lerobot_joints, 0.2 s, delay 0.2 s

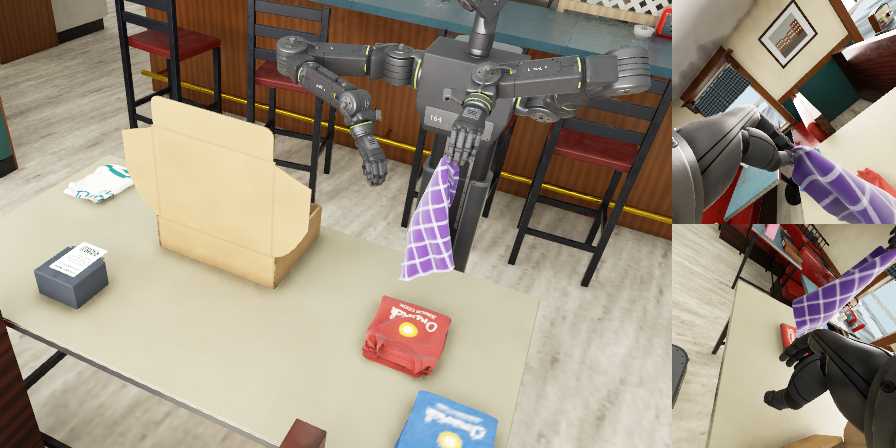R joints 84 77 -93 143 74 -49 12, 350 -157 231, 0 0 -100, 53 85 0, 45, tips 13 11 105, 17 68 106, 4 68 105, -10 69 102, -23 70 91. L joints 133 32 -114 121 58 -71 98, 532 68 443, 41 0 -91, -91 -1 -41, 0, tips 12 -30 105, 17 -40 105, 3 -42 105, -10 -38 102, -23 -40 92. Torso joints 788. Base. Camera 1671 240 1031, -77 -28 -58, -40 91 9
{"right_j1.pos": 83.9, "right_j2.pos": 76.6, "right_j3.pos": -93.5, "right_j4.pos": 143.4, "right_j5.pos": 74.3, "right_j6.pos": -49.1, "right_j7.pos": 12.1, "right_grip.pos": 55, "right_thumb_x.pos": 12.5, "right_thumb_y.pos": 10.8, "right_thumb_z.pos": 104.5, "right_index_x.pos": 17.4, "right_index_y.pos": 68.0, "right_index_z.pos": 105.6, "right_middle_x.pos": 3.6, "right_middle_y.pos": 67.9, "right_middle_z.pos": 105.1, "right_ring_x.pos": -10.3, "right_ring_y.pos": 69.0, "right_ring_z.pos": 102.3, "right_little_x.pos": -22.7, "right_little_y.pos": 70.2, "right_little_z.pos": 91.5, "left_j1.pos": 133.4, "left_j2.pos": 32.3, "left_j3.pos": -114.1, "left_j4.pos": 120.7, "left_j5.pos": 58.3, "left_j6.pos": -71.0, "left_j7.pos": 97.5, "left_grip.pos": 0, "left_thumb_x.pos": 11.8, "left_thumb_y.pos": -30.4, "left_thumb_z.pos": 105.2, "left_index_x.pos": 17.3, "left_index_y.pos": -40.4, "left_index_z.pos": 104.9, "left_middle_x.pos": 2.9, "left_middle_y.pos": -41.7, "left_middle_z.pos": 105.5, "left_ring_x.pos": -10.1, "left_ring_y.pos": -37.9, "left_ring_z.pos": 101.7, "left_little_x.pos": -23.1, "left_little_y.pos": -39.5, "left_little_z.pos": 92.0, "t1.pos": 787.6, "forward.pos": 0.0, "left.pos": 0.0, "turn_left.pos": 0.0}

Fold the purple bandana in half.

{"right_j1.pos": 84.0, "right_j2.pos": 76.6, "right_j3.pos": -93.5, "right_j4.pos": 143.5, "right_j5.pos": 74.2, "right_j6.pos": -49.1, "right_j7.pos": 12.1, "right_grip.pos": 56, "right_thumb_x.pos": 12.6, "right_thumb_y.pos": 10.5, "right_thumb_z.pos": 104.5, "right_index_x.pos": 18.2, "right_index_y.pos": 67.9, "right_index_z.pos": 105.6, "right_middle_x.pos": 2.8, "right_middle_y.pos": 68.2, "right_middle_z.pos": 105.1, "right_ring_x.pos": -10.4, "right_ring_y.pos": 69.0, "right_ring_z.pos": 102.3, "right_little_x.pos": -22.7, "right_little_y.pos": 70.2, "right_little_z.pos": 91.4, "left_j1.pos": 135.2, "left_j2.pos": 31.9, "left_j3.pos": -115.4, "left_j4.pos": 121.6, "left_j5.pos": 59.3, "left_j6.pos": -70.4, "left_j7.pos": 98.5, "left_grip.pos": 0, "left_thumb_x.pos": 15.4, "left_thumb_y.pos": -55.2, "left_thumb_z.pos": 94.4, "left_index_x.pos": 16.1, "left_index_y.pos": -27.4, "left_index_z.pos": 99.2, "left_middle_x.pos": 3.6, "left_middle_y.pos": -35.1, "left_middle_z.pos": 101.8, "left_ring_x.pos": -10.1, "left_ring_y.pos": -37.8, "left_ring_z.pos": 101.7, "left_little_x.pos": -23.1, "left_little_y.pos": -40.3, "left_little_z.pos": 91.9, "t1.pos": 787.6, "forward.pos": -0.1, "left.pos": 0.0, "turn_left.pos": 0.0}
